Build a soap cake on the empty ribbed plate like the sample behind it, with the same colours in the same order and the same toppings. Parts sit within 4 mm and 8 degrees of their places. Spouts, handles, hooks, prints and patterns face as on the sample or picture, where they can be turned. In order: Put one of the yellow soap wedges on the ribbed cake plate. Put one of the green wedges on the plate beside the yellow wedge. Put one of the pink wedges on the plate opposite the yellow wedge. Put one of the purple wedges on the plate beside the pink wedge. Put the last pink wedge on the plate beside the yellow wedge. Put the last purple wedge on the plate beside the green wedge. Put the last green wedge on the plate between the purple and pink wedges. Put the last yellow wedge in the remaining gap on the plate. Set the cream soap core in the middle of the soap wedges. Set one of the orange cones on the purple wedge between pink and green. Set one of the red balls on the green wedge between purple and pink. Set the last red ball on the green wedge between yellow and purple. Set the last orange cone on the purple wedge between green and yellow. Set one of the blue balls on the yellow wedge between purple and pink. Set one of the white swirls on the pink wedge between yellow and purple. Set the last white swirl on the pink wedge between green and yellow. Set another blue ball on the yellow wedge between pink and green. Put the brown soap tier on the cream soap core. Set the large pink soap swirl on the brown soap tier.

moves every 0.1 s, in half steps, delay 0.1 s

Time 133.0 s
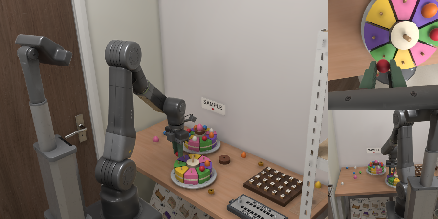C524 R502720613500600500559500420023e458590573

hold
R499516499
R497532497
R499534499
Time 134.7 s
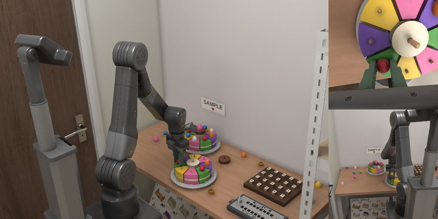C524 R502730613500600500559500420033e463593581

hold
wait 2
R500478497
R503456500501500499504
R517438506501498499500
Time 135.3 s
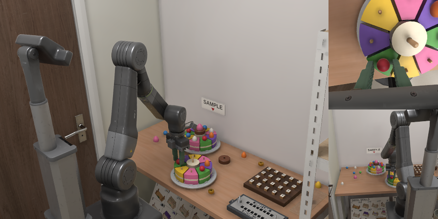C524 R502727613500600500559500420034e463593580

R536436512501498499500
R563452526503498497500
R583476535503498497500
R594498538500496497500
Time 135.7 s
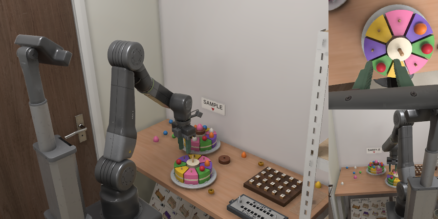C524 R512716617502600502561500420038e461590573

R598510539502496496500
R597520541
R594526538504498496500
R594530538
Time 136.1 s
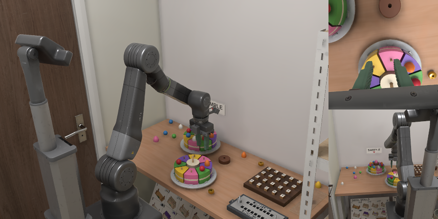C524 R532719625503600503562500422038e473596583

R592532536503498494500
R591534538503496494500
R591534538
R591534538503498497500
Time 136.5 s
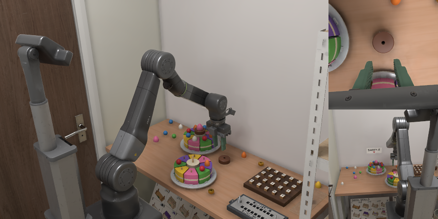C524 R553726633506600505564500423038e487606592

R591534538504498496500
R587530536503496494500
R581526533
R566518526503498497500
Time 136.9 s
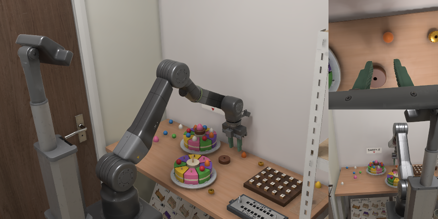C524 R572733641508599507566500425038e500619599

R548510518
R522502509
R506500503
R499498499501500499500
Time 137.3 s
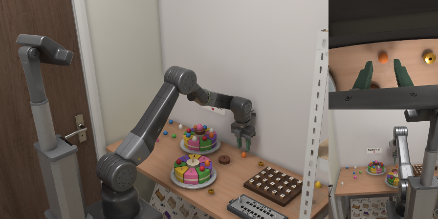C524 R581735645508599508566500425038e507627602

R499498499
R499500501
R499514501
R500526500
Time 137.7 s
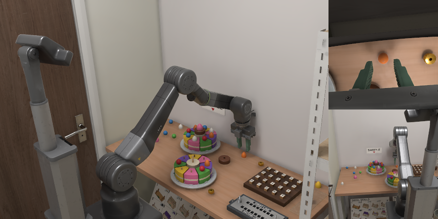C524 R581736645509599508566500425038e507627602

R500536500
R499538499
R499532499
R499520499
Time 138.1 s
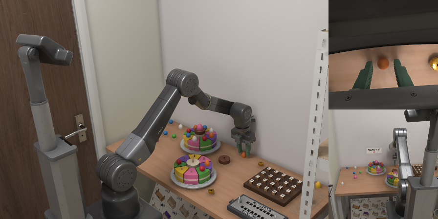C524 R581744645509599508566500425038e509631604

R499510499
hold
hold
R497498500500500500462
hold
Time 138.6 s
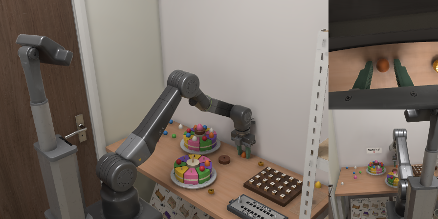C524 R581746645509599508566500425038e510633605

hold
hold
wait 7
R497498497
hold
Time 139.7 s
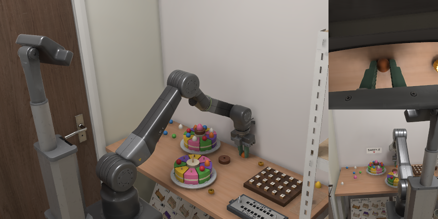C524 R581746645509599508566500425022e510633605

hold
hold
R496478498
R487458495501502499500
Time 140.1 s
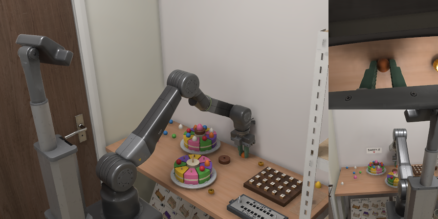C524 R581746645509599508566500425022e510632605

R464444488501504499500
R438444481500504500500
R421448475497506500500
R413454472499506501500
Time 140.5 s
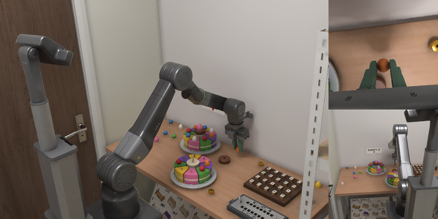C524 R572734642510599508564500423022e503623601

R409460471500506500500
R407464469500506500500
R405470469500506500500
R405474469499506501500
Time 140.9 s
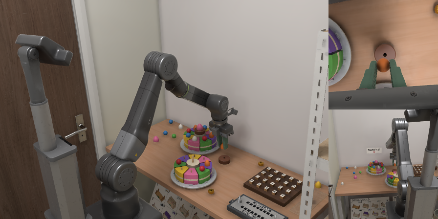C524 R552726636511599508560500420022e489609595

R405476469499506501500
R405476469500506500500
R403480468501506501500
R403484468500506503500
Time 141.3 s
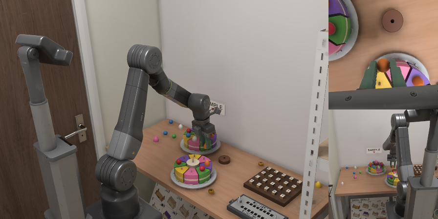C524 R532721630511599507557500418022e475599587

R406490471499506501500
R413494472500506500500
R431496477
R451500483500502500500
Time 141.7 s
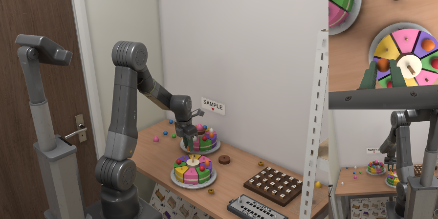C524 R513720624511599507553500415022e463593579

R475502491
R492500497
hold
hold
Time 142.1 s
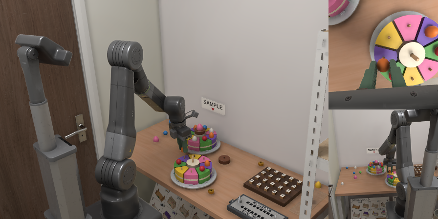C524 R508720623511599506553500415022e459591577

hold
hold
R501500499
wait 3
R499516499
R500532497
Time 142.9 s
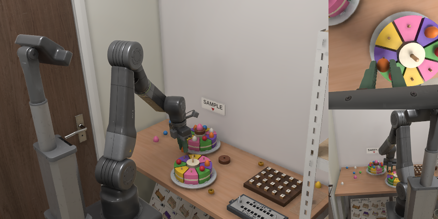C524 R508720623511599506553500415022e460591577

R500536497
R500528500501502501500
R499522499
R499518499500500500500
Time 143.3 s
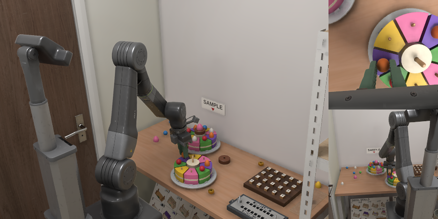C524 R508727623510599507552500415022e463594582

R499516499
R499516499
hold
R499506499
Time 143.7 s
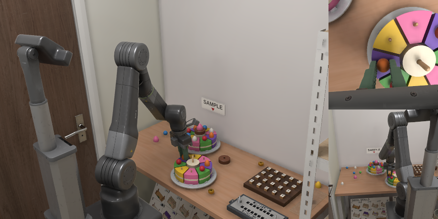C524 R508730623511599506552500415023e464595585

hold
hold
R499504499
R499502499500500500510
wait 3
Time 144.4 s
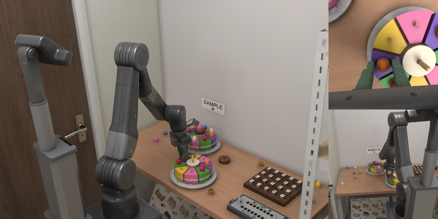C524 R508730623511599506552500415032e464595585

hold
hold
R499474499
R498452504500500500506
R494444522500498503500
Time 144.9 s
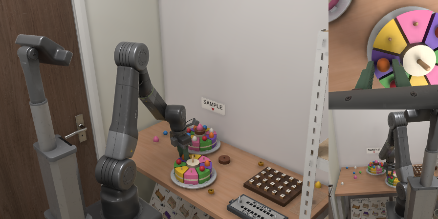C524 R508729623511599506552500415032e463594584

R487452548498496504500
R480470577497494503500
R475490598497494503500
R472506607497494503500
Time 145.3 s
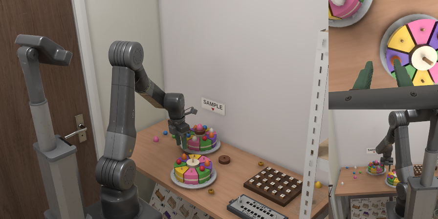C524 R506719633509599506554500416038e460593582

R473514605498494504500
R473520605500494503500
R475522604500496503500
R473524603498494504500
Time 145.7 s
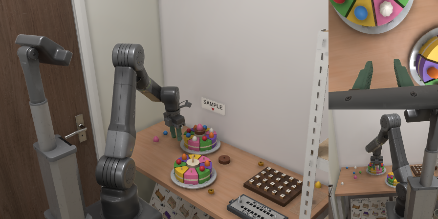C524 R500722656506600504558499419038e460600597

R473526603498494504500
R473528603500494503500
R475526601500494503500
R475526601498494504500
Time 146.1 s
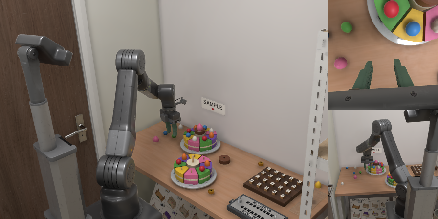C524 R495727679504600502561499421038e459610613

R475526601498496504500
R475524598500496503500
R477520591500494503500
R480514574
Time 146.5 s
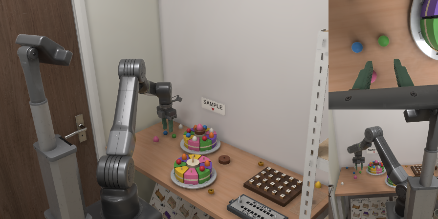C524 R489733701501600501564500423038e458625628

R486508552499496501500
R492502527500498500500
hold
hold
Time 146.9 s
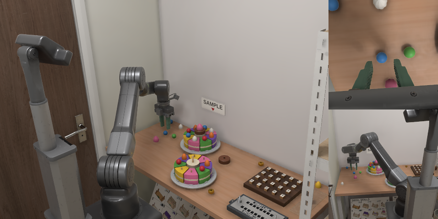C524 R486736713500600499566499425038e457635636

hold
hold
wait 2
R502496496
hold
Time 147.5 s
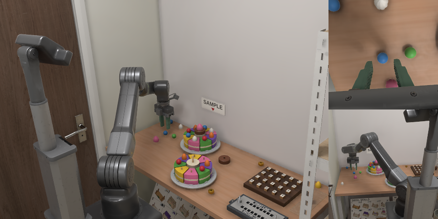C524 R486736713500600500566500425038e457635636

hold
hold
R496512498
R496528498
R496538498
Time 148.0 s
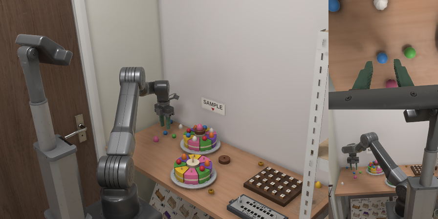C524 R486737713500600500566500425038e457635636

R499538499
R500530497
R500522497
R500510497
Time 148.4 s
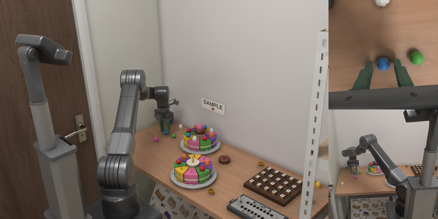C524 R486745713500600500566500425038e457639639

hold
hold
R500496497501500501461
hold
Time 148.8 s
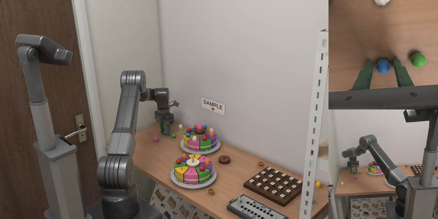C524 R486746713500600500566500425038e457640639

R500498497500500500500
hold
hold
hold
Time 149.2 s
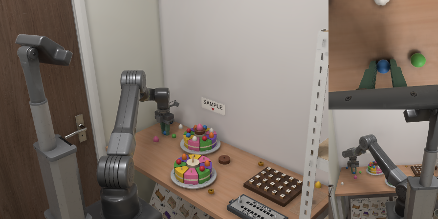C524 R486746713500600500566500425024e457640639

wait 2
R502478493
R505456482
R517444457
R527446430
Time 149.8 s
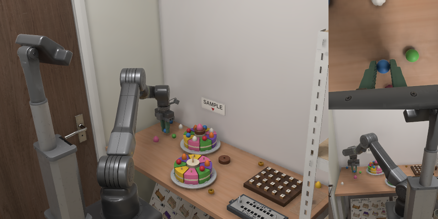C524 R487741711500600500566500425023e457636637

R535450412
R536456405
R538464403
R538468403
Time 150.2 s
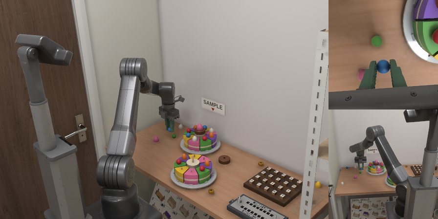C524 R494731693500600501566500425023e460621625

R538472401
R538474398
R539476399
R539476399
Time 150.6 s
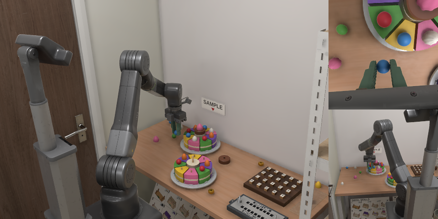C524 R502725672500600500566500425023e464610611

R539480399
R539482399
R539486399
R538488398
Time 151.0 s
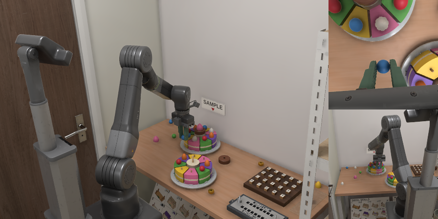C524 R511721650500600501566500425023e466602598

R536490402
R535492409
R529498426
R520500445
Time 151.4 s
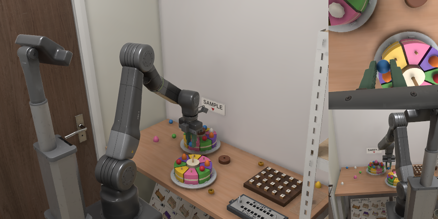C524 R518720630500600501566501425023e469597587

R509500472
R502500490
hold
hold
